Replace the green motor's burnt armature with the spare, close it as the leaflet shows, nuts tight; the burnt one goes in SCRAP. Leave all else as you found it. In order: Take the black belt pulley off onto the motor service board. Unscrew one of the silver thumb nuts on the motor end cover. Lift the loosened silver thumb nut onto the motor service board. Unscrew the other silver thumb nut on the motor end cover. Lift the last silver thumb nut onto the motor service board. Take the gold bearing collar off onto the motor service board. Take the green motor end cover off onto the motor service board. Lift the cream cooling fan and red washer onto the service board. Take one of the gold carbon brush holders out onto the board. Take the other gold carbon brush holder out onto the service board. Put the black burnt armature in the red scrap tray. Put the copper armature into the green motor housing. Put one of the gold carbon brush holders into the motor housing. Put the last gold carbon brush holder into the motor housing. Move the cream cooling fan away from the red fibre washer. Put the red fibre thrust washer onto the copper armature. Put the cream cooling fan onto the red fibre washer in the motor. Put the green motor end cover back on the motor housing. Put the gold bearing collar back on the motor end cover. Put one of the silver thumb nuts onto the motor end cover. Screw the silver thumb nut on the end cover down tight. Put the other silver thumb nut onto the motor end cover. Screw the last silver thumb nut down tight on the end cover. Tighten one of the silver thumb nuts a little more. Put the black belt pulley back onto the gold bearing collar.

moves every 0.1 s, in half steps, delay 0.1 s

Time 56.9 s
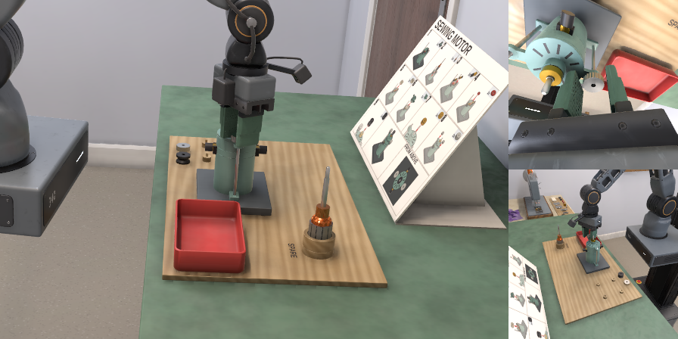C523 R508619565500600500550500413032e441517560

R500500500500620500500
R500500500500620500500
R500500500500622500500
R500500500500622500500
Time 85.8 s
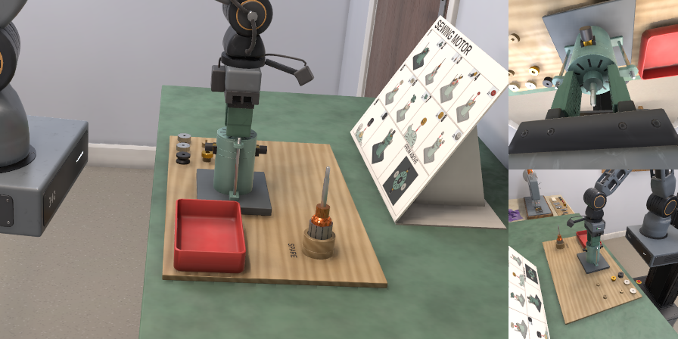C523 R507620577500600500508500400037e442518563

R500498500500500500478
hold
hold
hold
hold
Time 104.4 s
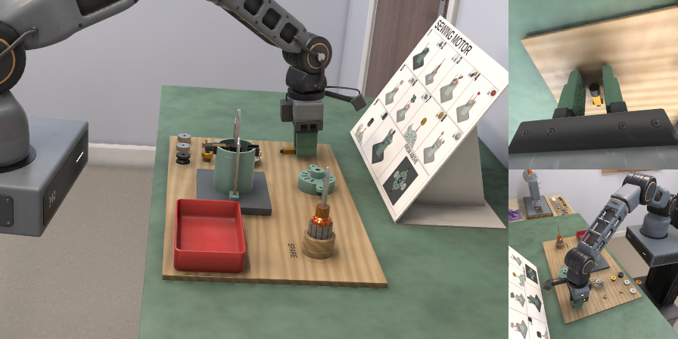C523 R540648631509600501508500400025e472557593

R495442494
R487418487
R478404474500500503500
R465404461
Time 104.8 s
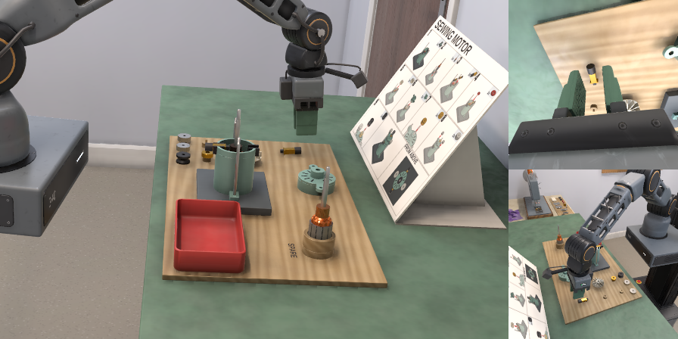C523 R537631628508600501508501400025e467546589

R457410450499500506500
R448420442
R443430433
R437438428498500504500
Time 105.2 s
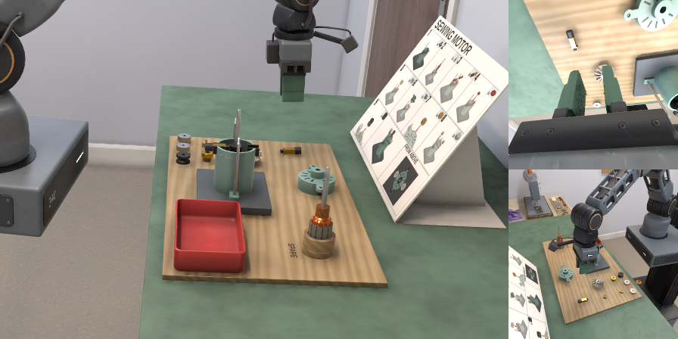C523 R527614616506600501508501400025e455529580

R434448424499500506500
R431460420
R428470416498500504500
R427480415498500504500
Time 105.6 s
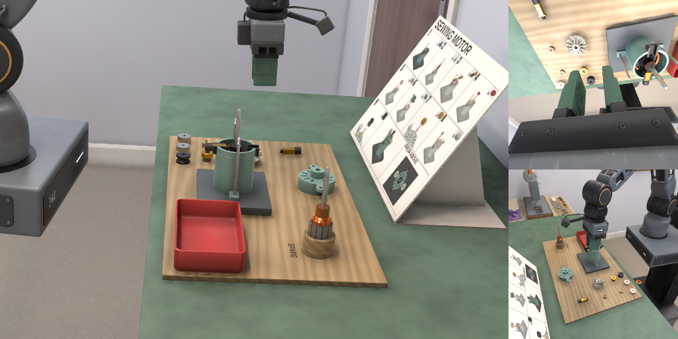C523 R513605599504600501508501400025e440518570

R427496415499500506500
R427514415499500506500
R433536423
R444562437498500504500
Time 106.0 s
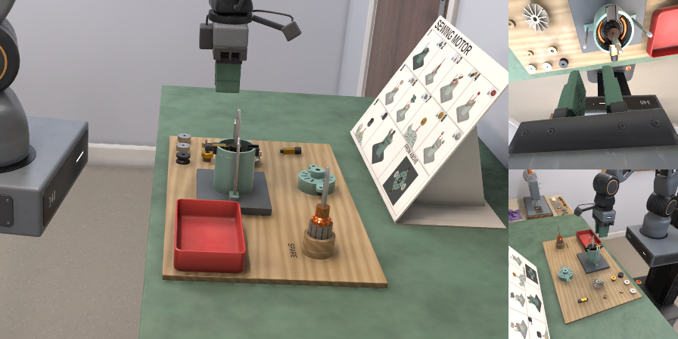C523 R499606584502600501508501400025e430513563

R461570456
R480560477500500503500
R491538492
R498518497
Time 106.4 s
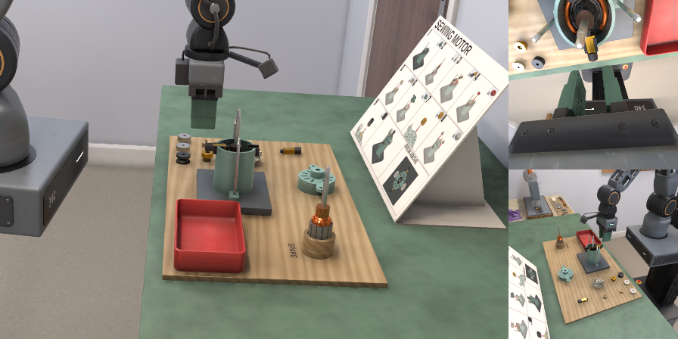C523 R492619576500600501508501400025e429513562

hold
hold
hold
R501510502
R500522500
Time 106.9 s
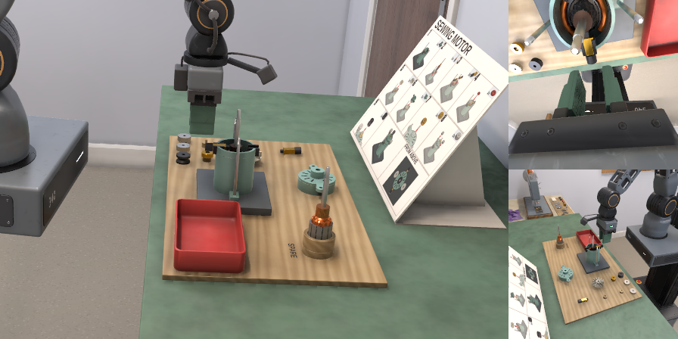C523 R492620576500600501508501400025e430513562

R500530500
R500532500
R500526500
R502518499
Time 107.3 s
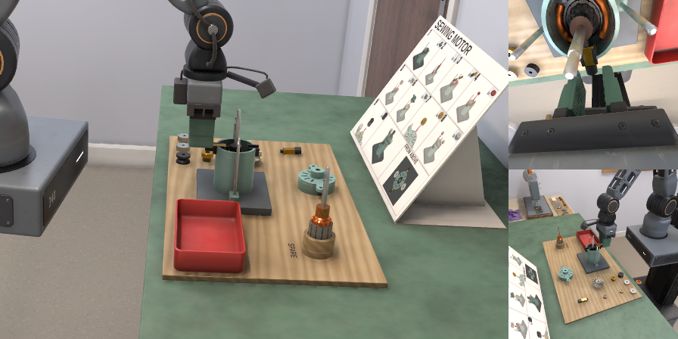C523 R492627576500600500508500400025e436515563

hold
R500502500
hold
R500500500498500501475
hold
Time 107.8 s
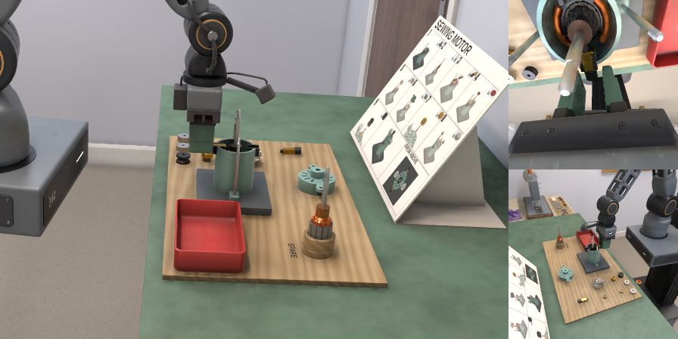C523 R492628576500600500508500400025e436515563

R500500500500500500500
hold
hold
hold
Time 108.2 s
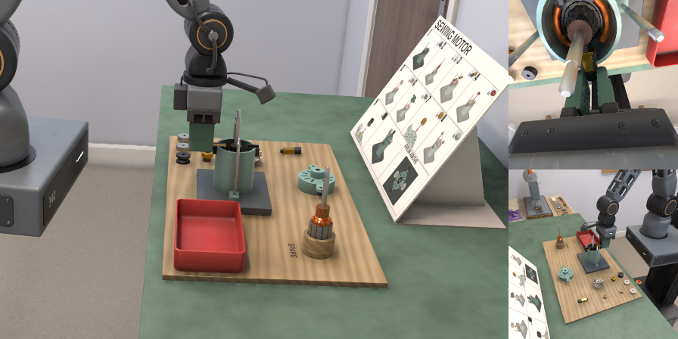C523 R492628576500600500508500400012e437515563

hold
hold
R500478500
R500454500
R501424502
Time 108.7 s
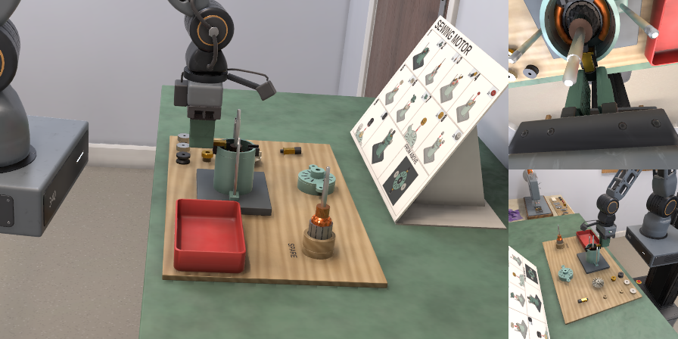C523 R492625576500600500508500400012e435515563

R505402506500500503500
R515392516501500504500
R526400530501500504500
R546430550499500506500
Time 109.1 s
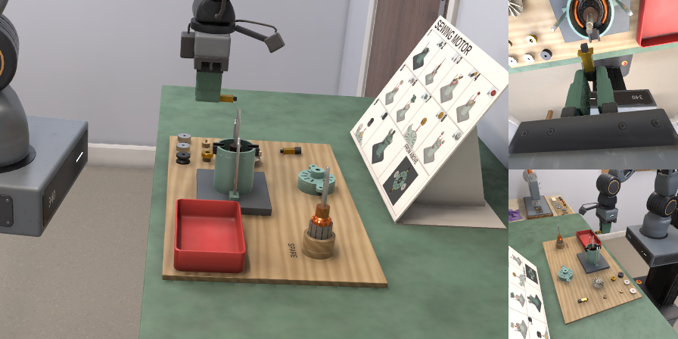C523 R494604578498600501508501400012e425512561

R564462570
R573504578500500503500
R571534579500500503500
R567558574501500504500
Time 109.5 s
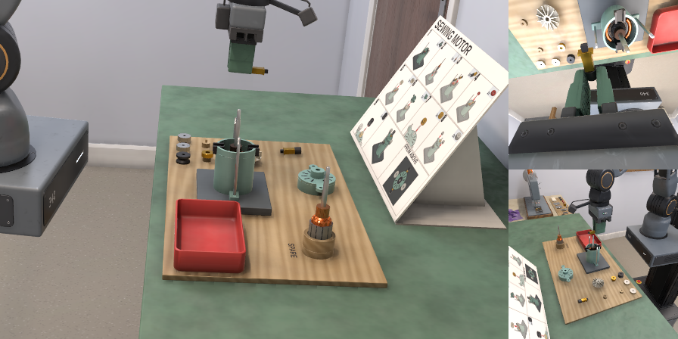C523 R507599593495600500508500400012e434515565

R564572570
R556582563501500502500
R551588557501500502500
R546596550500500503500
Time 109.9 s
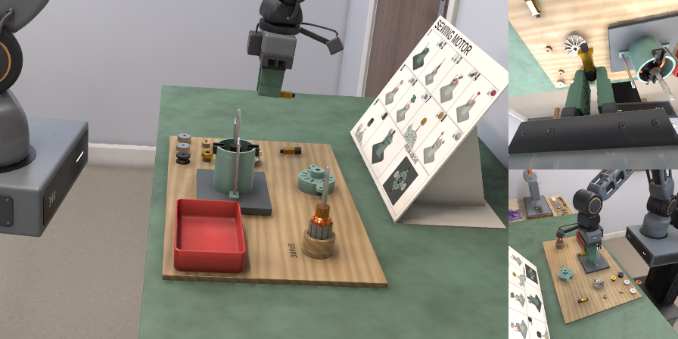C523 R520614607492600500508500400012e452526575

R540600545500500503500
R531606537501500502500
R522604526501500502500
R513584513
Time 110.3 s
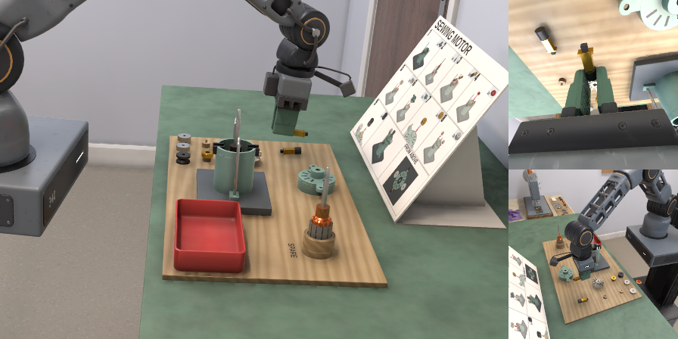C523 R528638616490599499508500400012e468544585

R504560505
R500538500
R500524500
R500512500
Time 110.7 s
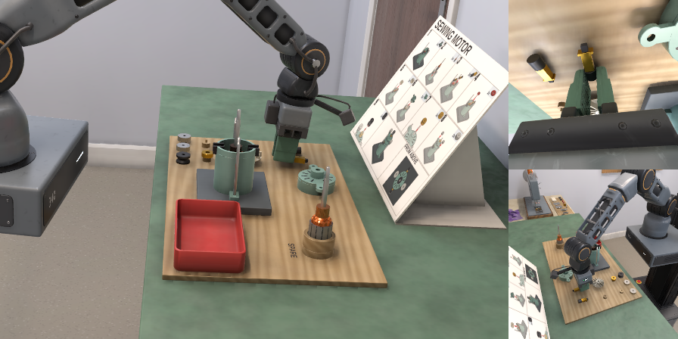C523 R529647617490599500508500400012e471549586

hold
hold
R499502498
R499504498
hold
hold
R500500500500500500500
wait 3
R500500500500500500513
hold
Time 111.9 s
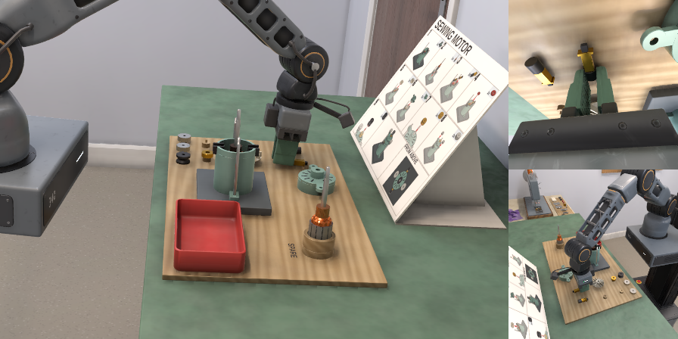C523 R529648617490600500508501400012e471550586

hold
hold
hold
hold
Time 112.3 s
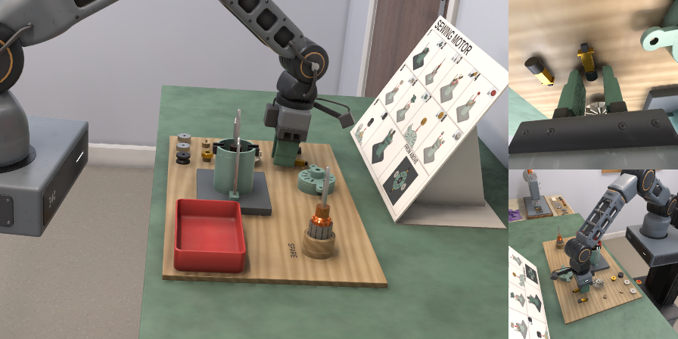C523 R529648617490600500508500400025e471550586

R500494500500502500500
R500478497498506497500
R498456494494514489500
R492432486489528476500
R483416475483542465500
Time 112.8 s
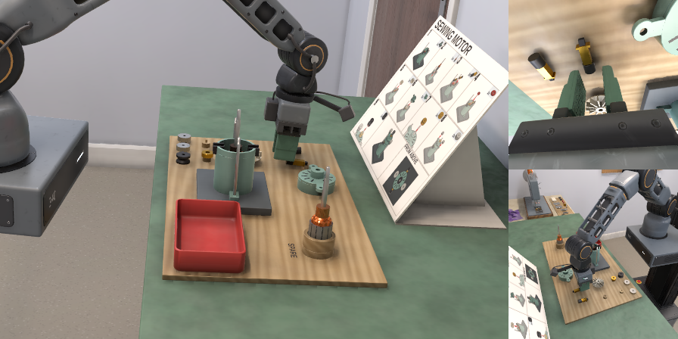C523 R529643616494600498503498400025e469546586

R472412461480546460500
R464418450480548460500
R456428443480548460500
R448436436480548460500
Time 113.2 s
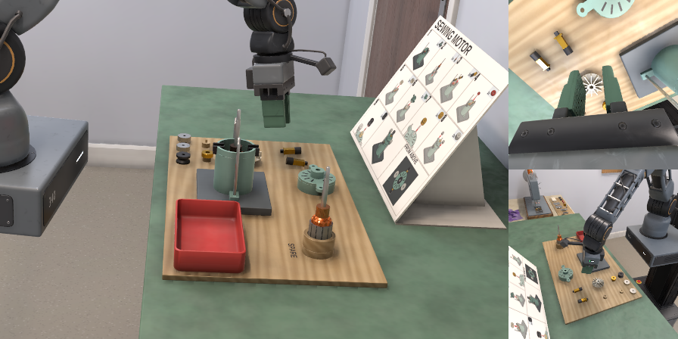C523 R523625608518597483470489405025e454529582

R445444431480548460500
R442450428480548460500
R438462426480546460500
R443478433480542465500
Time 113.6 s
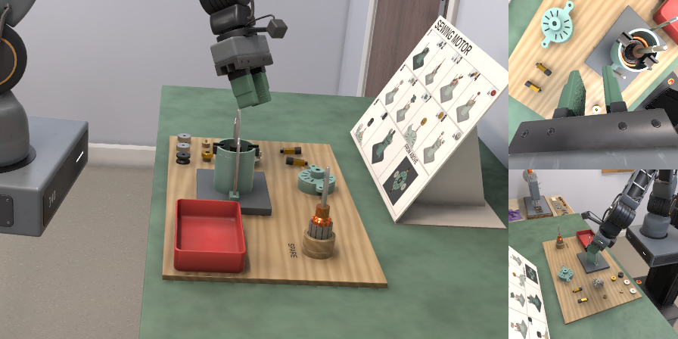C523 R512613594535585461436491424025e439519576

R458498449485534474500
R477510470489522483500
R490510487494510492500
hold
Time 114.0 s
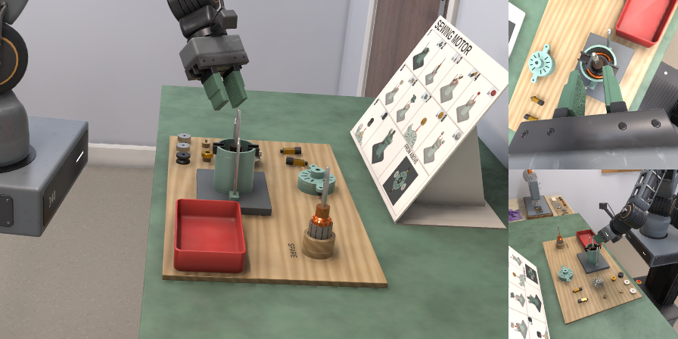C523 R503611583540572443419499442025e434517575

hold
hold
R505512491
R512524483
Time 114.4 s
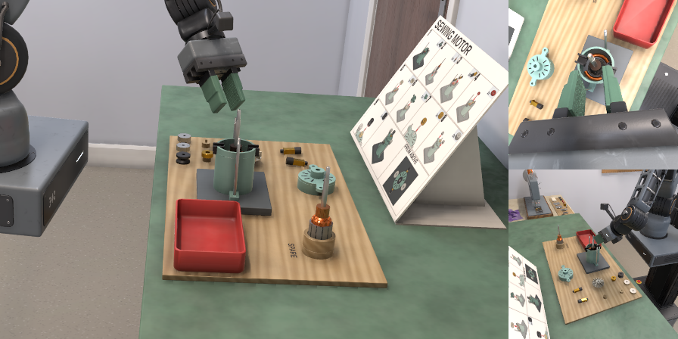C523 R503613582540571442418499443025e435517576

R516534475
R518538474
R514530479
R509518488
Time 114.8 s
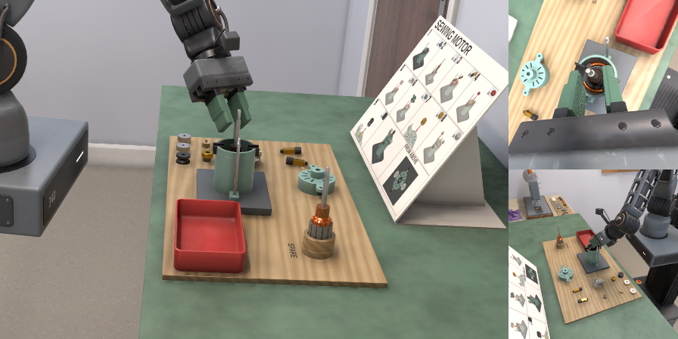C523 R506620577539571442418499443025e441520577

hold
R500502497
hold
R500500500500500500475
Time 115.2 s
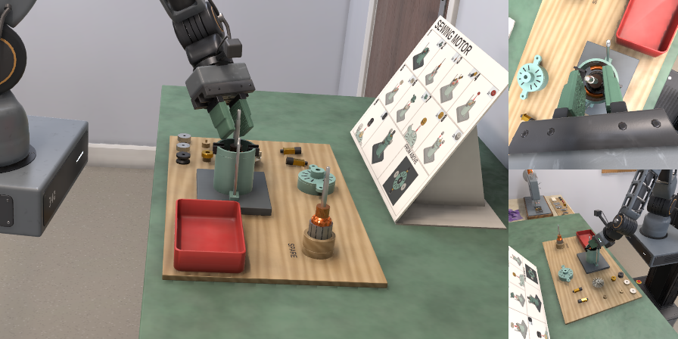C523 R507621577540571442418499443025e441520577

hold
hold
hold
hold
hold
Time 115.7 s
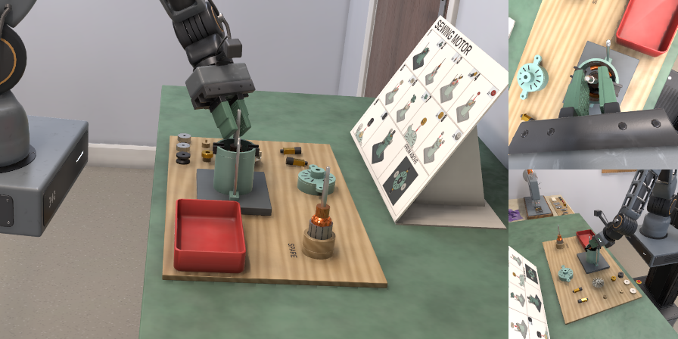C523 R507621577540571442418499443011e441520577

hold
hold
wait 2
R500482500
R500460500
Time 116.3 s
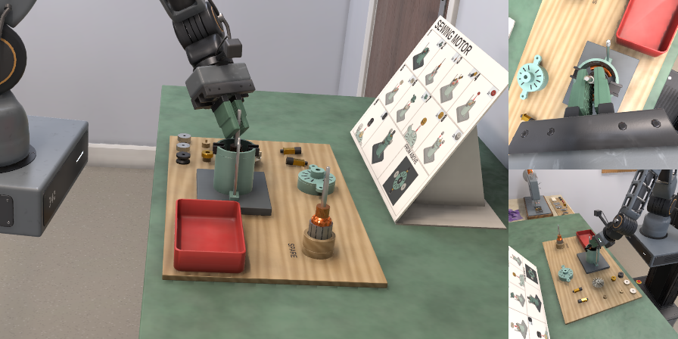C523 R507621577540571442418499443007e441520577

R500428500
R499404498500502500500
R499394498507502502500
R498402491514504505500
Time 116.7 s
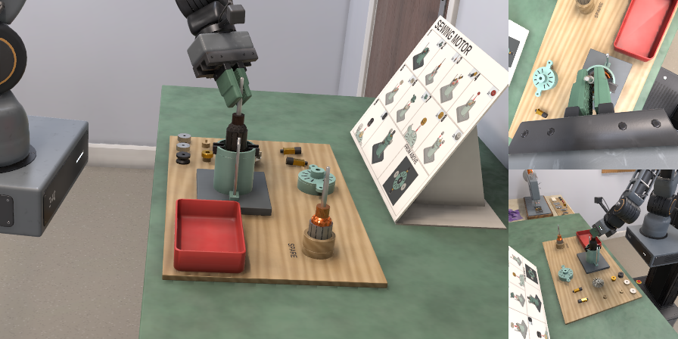C523 R507605577539572443418499443007e433515572

R496426468527508509500
R493458442538512514500
R491492419546512517500
R489518410550514519500
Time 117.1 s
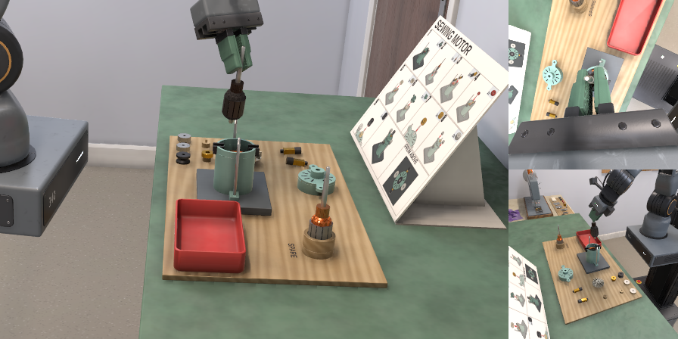C523 R506592568529587459414504449007e421511562

R489538410552514518500
R489548413552514518500
R489554417552514518500
R490560422552514518500
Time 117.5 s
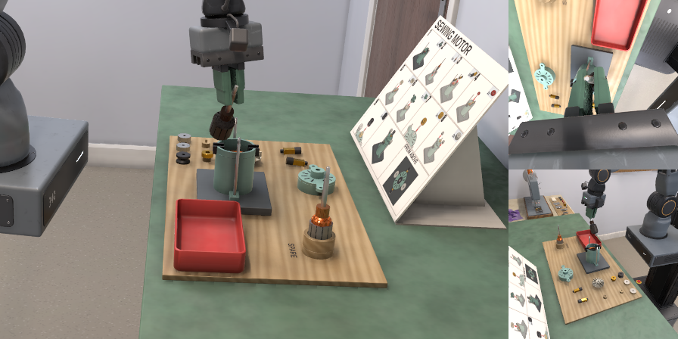C523 R503601549513599494408510462007e421511557

R492566428550514519500
R492570433552514518500
R492576438553512520500
R493578445552512518500
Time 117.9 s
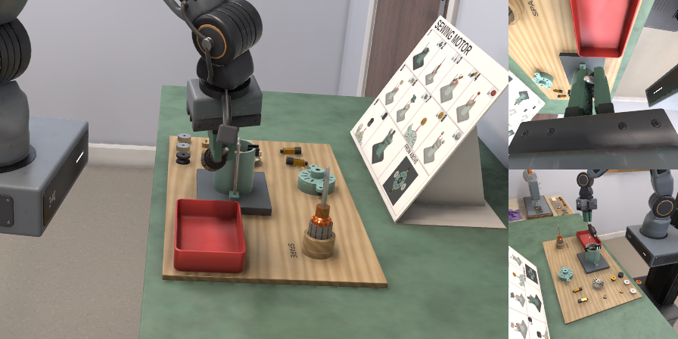C523 R502615534501595532403509475007e436516547

R494584456552514518500
R493584468549514518500
R495568481539510515500
R498546494526506510500
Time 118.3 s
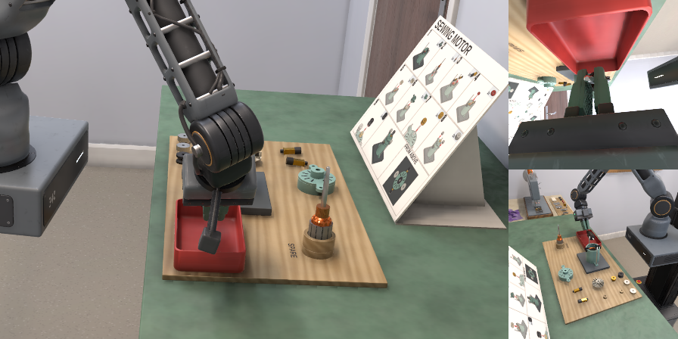C523 R501633525493576564401502487007e454531528

R498522501514504505500
hold
hold
hold
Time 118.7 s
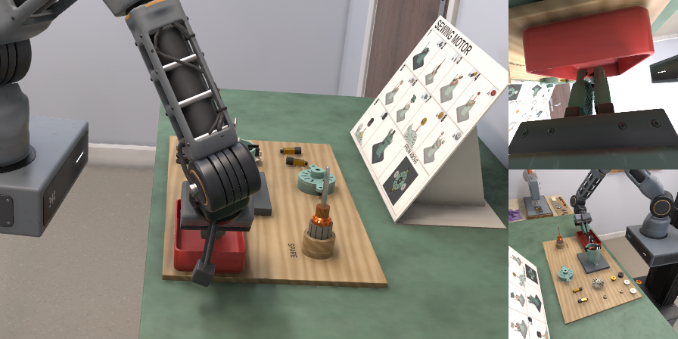C523 R501637525493571570401500490007e458538522

R500508500
R500518500
R500524500503498500500
R500522500
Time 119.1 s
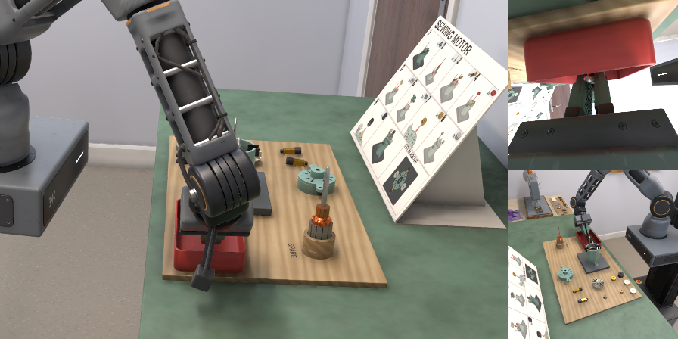C523 R501640525493571570401500489007e459540522

R500516500
R500510500
R500504500
hold
